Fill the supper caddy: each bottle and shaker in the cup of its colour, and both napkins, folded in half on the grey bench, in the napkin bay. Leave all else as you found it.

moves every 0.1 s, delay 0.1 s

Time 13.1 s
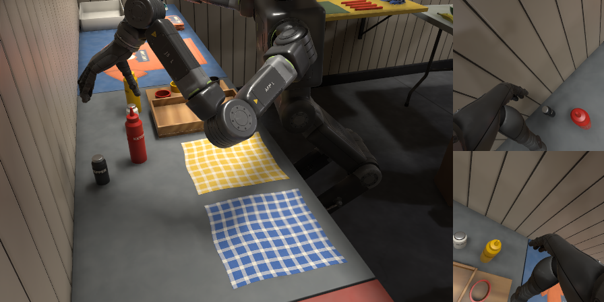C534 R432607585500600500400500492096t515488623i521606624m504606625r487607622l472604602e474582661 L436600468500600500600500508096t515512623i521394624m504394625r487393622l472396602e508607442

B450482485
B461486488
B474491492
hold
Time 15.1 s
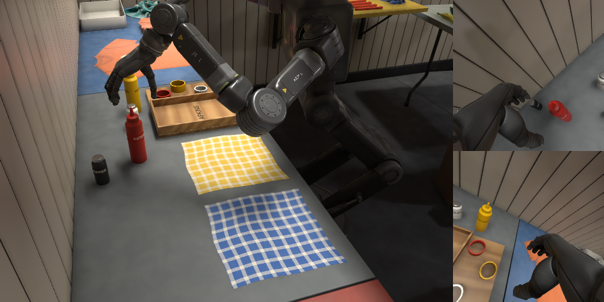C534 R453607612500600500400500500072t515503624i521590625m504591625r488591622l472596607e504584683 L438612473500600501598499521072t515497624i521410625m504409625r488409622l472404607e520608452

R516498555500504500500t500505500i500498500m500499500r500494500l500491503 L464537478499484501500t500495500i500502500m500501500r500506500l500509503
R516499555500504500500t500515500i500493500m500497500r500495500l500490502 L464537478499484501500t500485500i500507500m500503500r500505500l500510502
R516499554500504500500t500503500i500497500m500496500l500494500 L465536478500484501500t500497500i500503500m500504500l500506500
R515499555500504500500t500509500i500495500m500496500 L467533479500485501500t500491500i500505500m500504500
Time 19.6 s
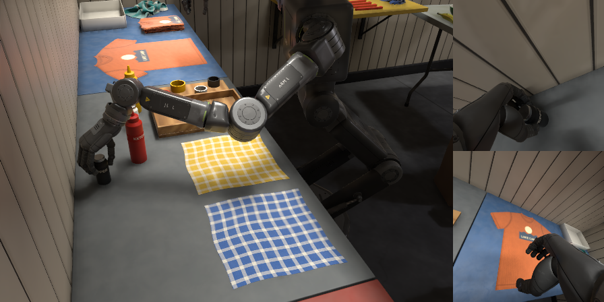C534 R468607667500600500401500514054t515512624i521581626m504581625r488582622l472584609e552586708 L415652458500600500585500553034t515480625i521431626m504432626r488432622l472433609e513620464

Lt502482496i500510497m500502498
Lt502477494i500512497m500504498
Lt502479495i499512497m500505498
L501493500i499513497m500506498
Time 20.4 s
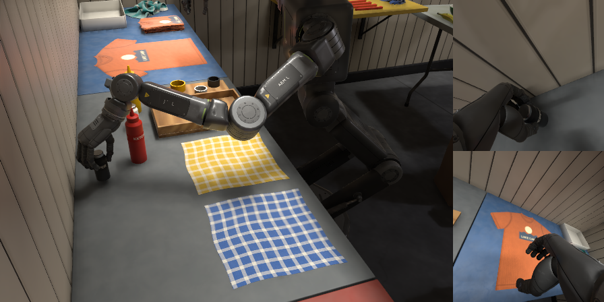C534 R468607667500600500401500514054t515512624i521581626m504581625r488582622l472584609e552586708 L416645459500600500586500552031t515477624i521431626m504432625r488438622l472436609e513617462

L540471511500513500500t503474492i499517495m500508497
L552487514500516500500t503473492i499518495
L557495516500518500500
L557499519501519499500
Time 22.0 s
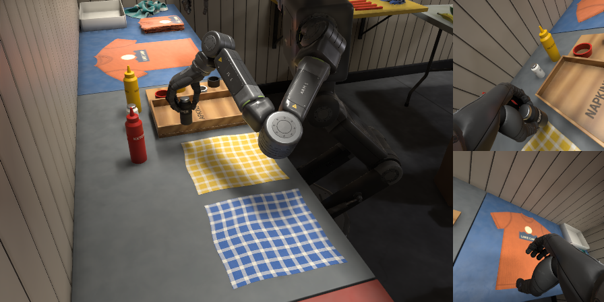C534 R468607667500600500401500514054t515512624i521581626m504581625r488582622l472584609e552586708 L470634513500600499599500488030t515476624i521431626m503432625r488438622l472436609e531624451

L512498558500507500500e461504535
L513498558500507500500e460490531
L513498557500506500500e460478527
L513499556501506499500e461478532
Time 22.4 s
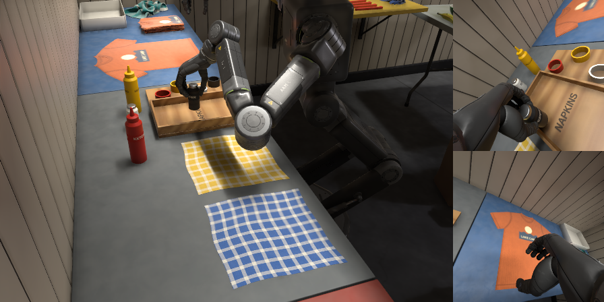C534 R468607667500600500401500514054t515512624i521581626m504581625r488582622l472584609e552586708 L475634539499600500597500477030t515476624i521431626m503432625r488438622l472436609e512623467

L512498556501506499500e463478537
L512498556501507500500t502474492m501508497e466478541
L513498556500507500500e469479545
L514498557500507500500e472479548
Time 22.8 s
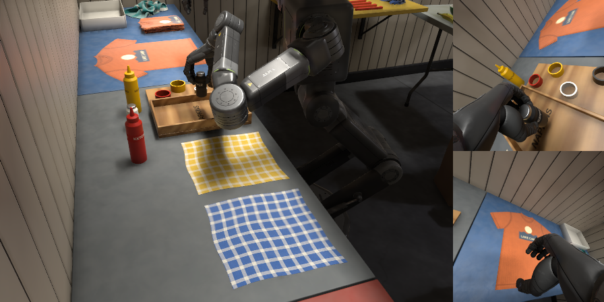C534 R468607667500600500401500514054t515512624i521581626m504581625r488582622l472584609e552586708 L479634561500600500595500469030t515476624i521431626m503432625r488438622l472436609e498614483

L513498557501506500500e476480550
L513498556501506500500e480477550
L513498557501507500500e483469550
L513498556501507500500e487468549
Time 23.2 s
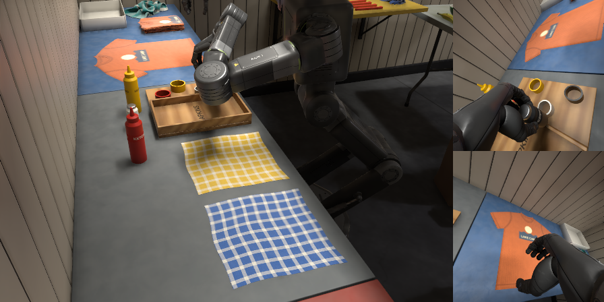C534 R468607667500600500401500514054t515512624i521581626m504581625r488582622l472584609e551586708 L483634581500600500593500462030t515476624i521431626m504432625r488438622l472436609e491608498

L512501554501506500500e493480550
L511505544501505500500
L507508530501504501500e500499529
L504509516e500497515
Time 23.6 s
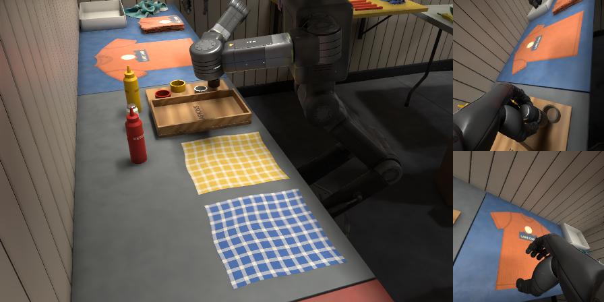C534 R468607667500600499401500514054t515512624i521581626m504581625r488582622l472584609e551586708 L488634603500600500589500454030t515476624i521431626m504432625r488438622l472436609e487600516

hold
hold
L501498499500500500500
hold
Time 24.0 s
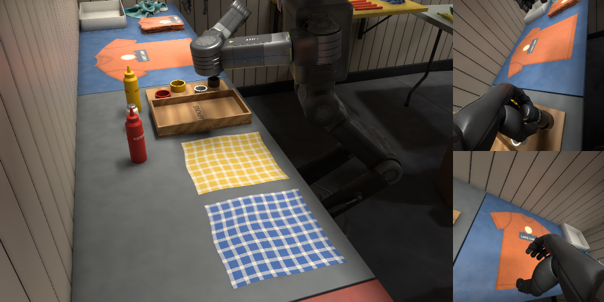C534 R468607667500600499401500514054t515512624i521581626m504581625r488582622l472584609e551586708 L489637607500600500588500453030t515476624i521431626m504432625r488438622l472436609e487599520

L500499499
L497503498
L495507498
L496512498
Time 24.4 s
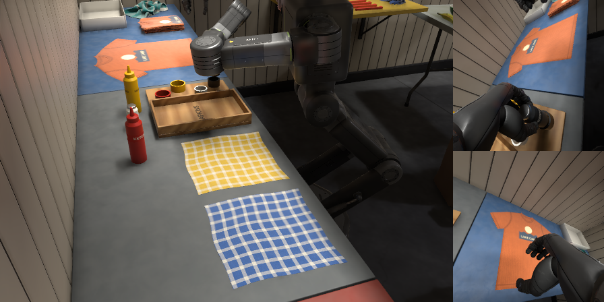C534 R468607667500600499401500514054t515512624i521581626m504581625r488582622l472584609e551586708 L488638607500600500588500453030t515476624i521431626m504432625r488438622l472436609e487600519

L499514499
L500515499
L500514499
L501514498
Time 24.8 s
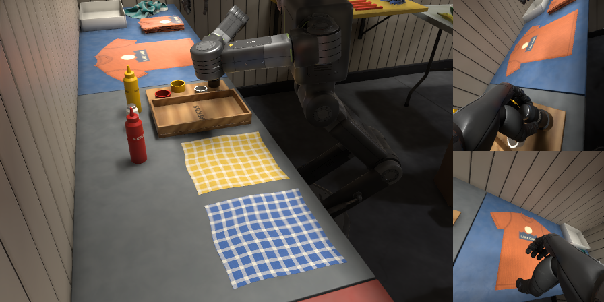C534 R468607667500600499401500514054t515512624i521581626m504581625r488582622l472584609e551586708 L487643607500600500588500453030t515476624i521431626m504432625r488438622l472436609e487602519

L501512499
L501507499
hold
L501500499
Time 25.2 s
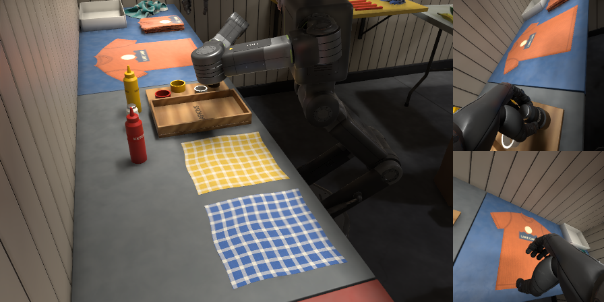C534 R468607667500600499401500514054t515512624i521581626m504581625r488582622l472584609e551586708 L487648607500600500588500453030t515476624i521431626m504432625r488438622l472436609e488605518

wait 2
Lt501487497i500510498m501504499
L501499499t501500500i500501500m500501500
L501498499t500501500i500499500m500499500r500499500l500499500
Lt500501500i500498500m500498500r500498500l500498500
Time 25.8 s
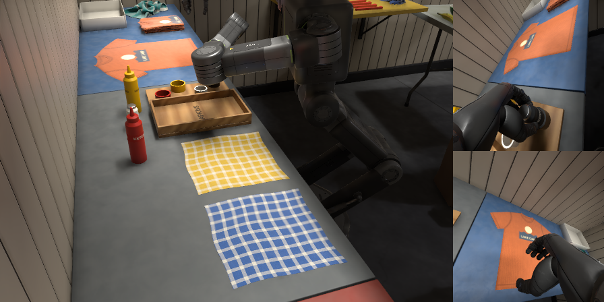C534 R468607667500600499401500514054t515512624i521581626m504581625r488582622l472584609e551586708 L487648607500600500588500453032t515478624i521431626m504432625r488438622l472436609e488605518

L500497499t500501500i500498500m500497500r500497500l500497500
L500496499t500502500i500497500m500497500r500496500l500496500
L500488499t500507500i500493500m500492500r500487500l500488500
L499480497t500509500i500490500m500490500l500487500e498486501
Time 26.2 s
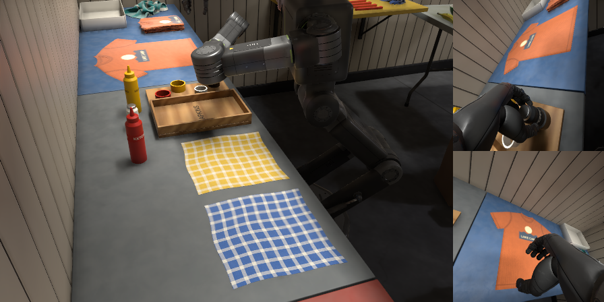C534 R468607667500600499401500514054t515512624i521581626m504581625r488582622l472584609e551586708 L487647607500600500588500453037t515480624i521428626m504429625r488435622l472433609e488605518

L493469490500499500500t500506500r500489500l501490500
L484464480500498500500i500496499r500492500l500492500
L474471468500497500500l500496500
L466483459500496500500l500497500
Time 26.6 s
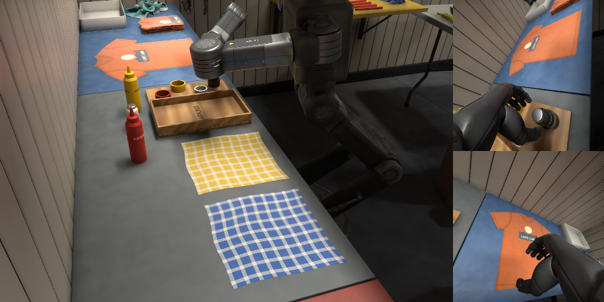C534 R468607667500600499401500514054t515512624i521581626m504581625r488582622l472584609e551586708 L483635602500600500589500454054t515488624i521418626m504419625r488420622l472418609e487597511

L463492455500495500500
L462495454500495500500
L462495455500496500500e509496458
L462496455500496500500i500501500e510495461
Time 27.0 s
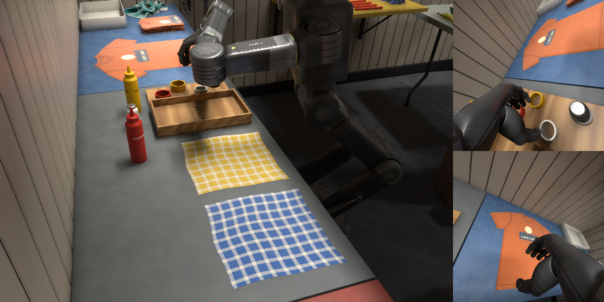C534 R468607667500600499401500514054t515512624i521581626m504581625r488582622l472584609e551586708 L470632587500600500591500459054t515488624i521418625m504419625r488418622l472416609e489597498

L462495455500495500500
L463496454500495500500
L462495454500496501500
L463496454500496501500
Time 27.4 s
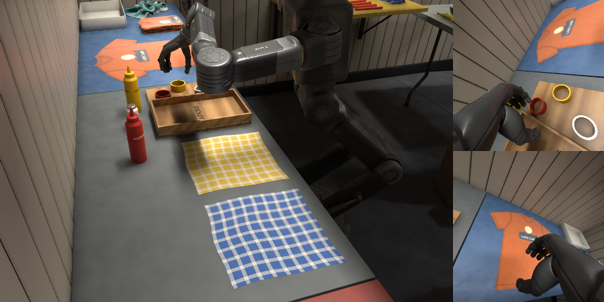C534 R468607667500600499401500514054t515512624i521581626m504581625r488582622l472584609e551586708 L453630567500600500594500465054t515488624i521419625m504419625r488418622l472416609e494596480

L463495455500495500500
L462495454500495500500
L462495455500496500500e509495484
L463497454500496501500e508495486
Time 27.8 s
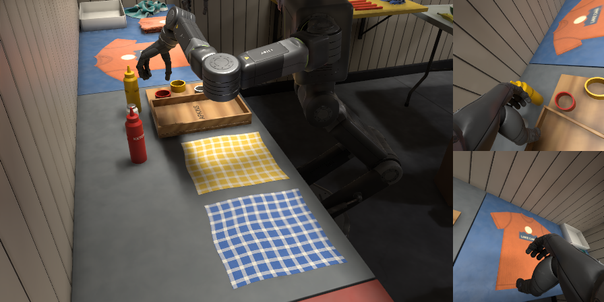C534 R468607667500600499401500514054t515512624i521581626m504581625r488582622l472584609e551586708 L440629552500600500595500470054t515488624i521419625m504419625r488418622l472416609e498596474

L464501456500495501500
L468508460500496500500
L478514473500497500500
L489517486
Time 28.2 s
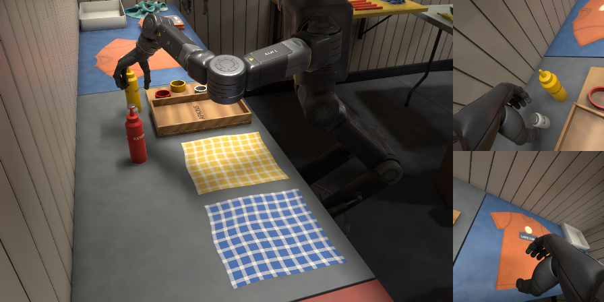C534 R468607667500600499401500514054t515512624i521581626m504581625r488582622l472584609e552586708 L424631533501600500597499476054t515488624i521419625m504419625r488418622l472416609e501596470

L497512495
L501504498
hold
hold
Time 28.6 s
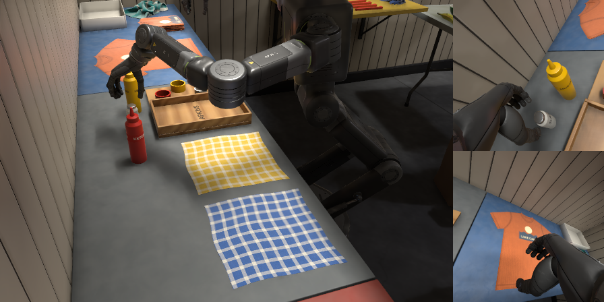C534 R468607667500600499401500514054t515512624i521581626m504581625r488582622l472584609e552586708 L422635531500600500597500477054t515488624i521419625m504419625r488418622l472416609e501598469

hold
L501508499
L501517499
L501529499
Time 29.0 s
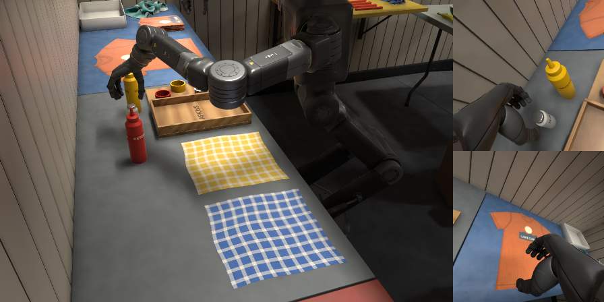C534 R468607667500600499401500514054t515512624i521581626m504581625r488582622l472584609e552586708 L423637531500600500597500477054t515488624i521419625m504419625r488418622l472416609e501598469

L501533499
L501532500
L501524500e502508500
L501513500
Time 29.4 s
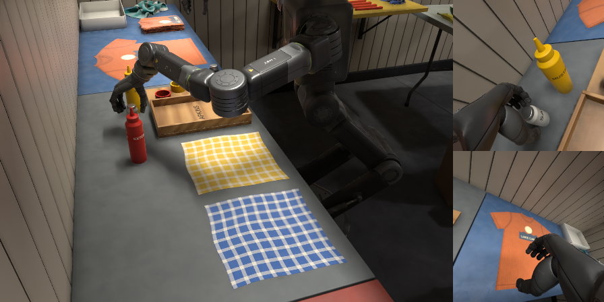C534 R468607667500600499401500514054t515512624i521581626m504581625r488582622l472584609e552587708 L422649531500600500597500477054t515488624i521419625m504419625r488418622l472416609e502604469

hold
L501499499
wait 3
Lt500497500i500503500m500503500r500503500l500503500
Lt500495500i500505500m500505500r500505500l500505500
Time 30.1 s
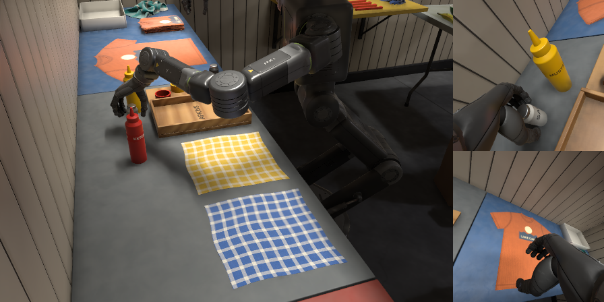C534 R468607667500600499401500514054t515512624i521581626m504581625r488582622l472584609e552586708 L422652531500600500597500477054t515488624i521419625m504419625r488418622l472416609e502605469

Li500505500m500505500r500505500l500505500
Lt500495500i500505500m500505500r500505500l500505500
Lt500496500i500505500m500505500r500505500l500505500
Lt500496500i500504500m500505500r500505500l500505500
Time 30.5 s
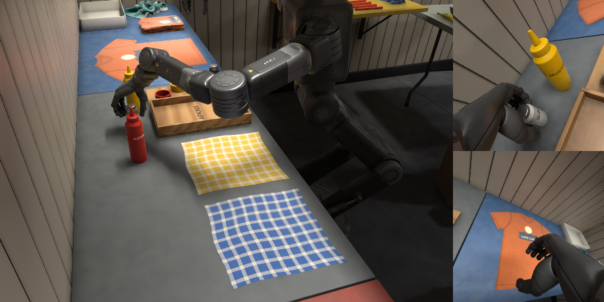C534 R468607667500600499401500514054t515512624i521581626m504581625r488582622l472584609e552586708 L422652531500600500597500477043t515483625i521425625m504424625r488424622l472422609e502605469

Lt500496500i500504500m500505500r500505500l500505500
Lt500496500i500504500m500506500r500505500l500505500
Lt500495500i500504500m500506500r500505500l500505500
Lt500500499i500502500m500500499r500505500l500505500
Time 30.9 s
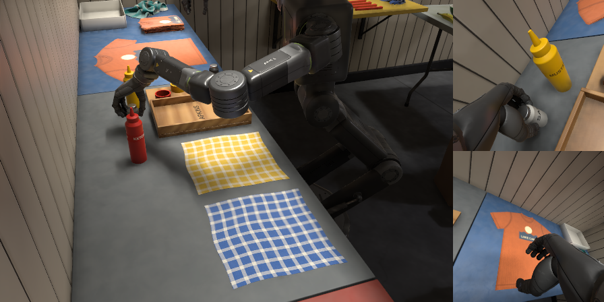C534 R468607667500600499401500514054t515512624i521581626m504581625r488582622l472584609e552586708 L422652531500600500597500477034t515479625i521430625m504431626r488431622l472429609e502605469

Lt501489497i499504499m500503498
Lt502478495i499508498m501505498
L501497499t502471492i499513497m501508498
L501490499t502474492i500514496m501509497
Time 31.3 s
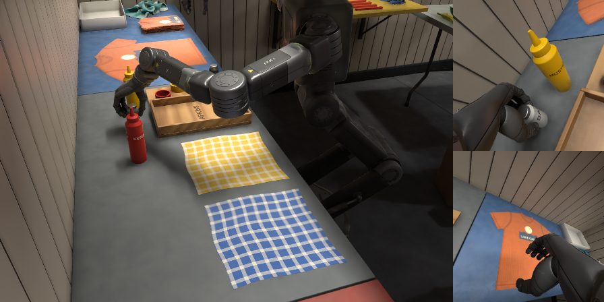C534 R468607667500600499401500514054t515512624i521581626m504581625r488582622l472584609e552586708 L422652531500600500597500477031t515477624i521430625m504431625r488435622l472433609e502605469

L501479499t501475492i500516495m500511496r500502500l500502500
L502464499
L504454501
L510449509
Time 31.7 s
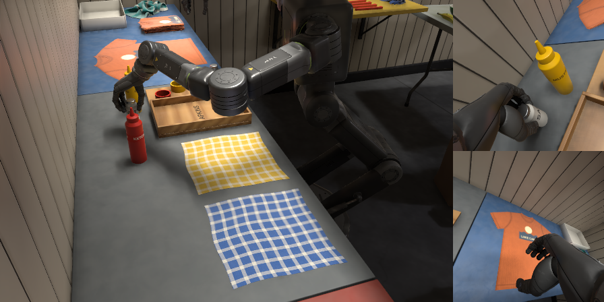C534 R468607667500600499401500514054t515512624i521581626m504581625r488582622l472584609e552587708 L423645531500600500597500477030t515475624i522430625m504430626r488437622l472435609e502602469

L519453518
L530469529e495484505
L537485535
L541498539
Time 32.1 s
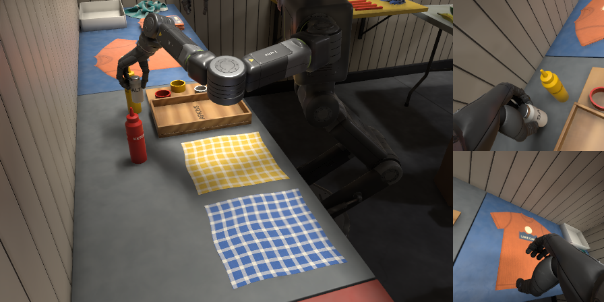C534 R468607667500600499401500514054t515512624i521581626m504581625r488582622l472584609e552586708 L429628538500600500597500477030t515475624i522430625m503430625r488437622l472435609e500595470

L542502540
L542505539
L542505540
L542505540e488500524
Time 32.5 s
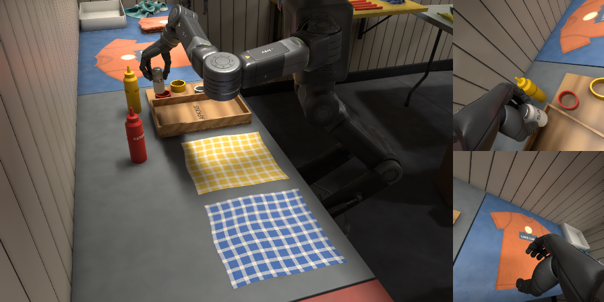C534 R468607667500600499401500514054t515512624i521581626m504581625r488582622l472584609e552586708 L447629555500600500597500477030t515475624i522430625m503430625r488437622l472435609e496596477

L542504540
L542504540
L541505539
L540507538
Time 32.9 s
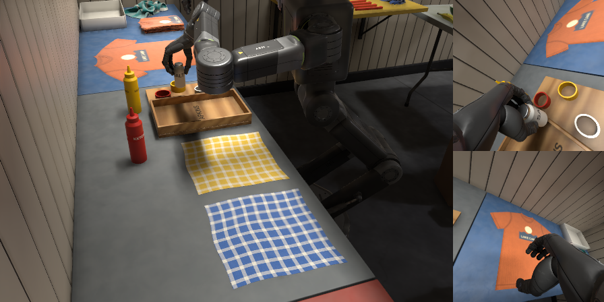C534 R468607667500600499401500514054t515512624i521581626m504581625r488582622l472584609e552586708 L463631572500600500597500477030t515475624i522430625m503430625r488437622l472435609e491596489

L537508535
L528511525
L518511515e496504519
L508508506
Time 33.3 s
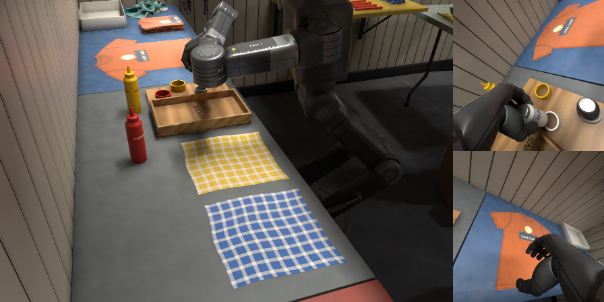C534 R468607667500600499401500514054t515512624i521581626m504581625r488582622l472584609e552586708 L475634584500600500597500477030t515475624i522431625m503430625r488437622l472435609e489598500

hold
hold
hold
hold
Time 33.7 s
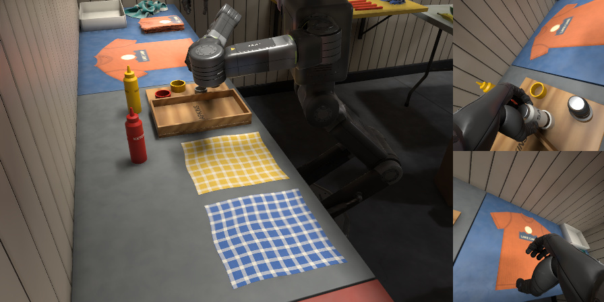C534 R468607667500600499401500514054t515512624i521581626m504581625r488582622l472584609e551587708 L477637585500600500597500477030t515475624i522431625m503430625r488437622l472435609e488599502

L500504499
L498509498
L498513498
L500513498
L501514499
